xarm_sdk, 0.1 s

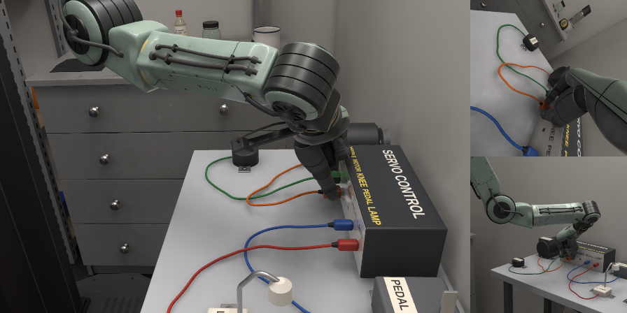R 560 -171 49, 35 1 -94, 3 100 3, 3, tips 21 40 148, 22 72 150, 8 54 77, -14 51 69. Base. Camera 440 -766 430, -4 88 -48, 100 2 -5
arm.set_servo_cartesian([560.1, -171.1, 49.2, 178.4, 20.2, 177.5])
arm.set_gripper_position(24)
arm.move_thumb(20.5, 40.5, 147.6)
arm.move_index(21.7, 71.9, 150.0)
arm.move_middle(8.0, 53.6, 77.5)
arm.move_ring(-13.9, 51.1, 68.6)
base.move(0.0, 0.0, 0.0)

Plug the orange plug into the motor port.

arm.set_servo_cartesian([570.5, -175.1, 48.2, 178.6, 20.5, 177.4])
arm.set_gripper_position(0)
arm.move_thumb(25.4, 83.3, 126.0)
arm.move_index(30.2, 28.6, 126.0)
arm.move_middle(8.5, 53.3, 76.2)
arm.move_ring(-13.9, 51.2, 68.1)
base.move(-0.1, 0.0, 0.0)
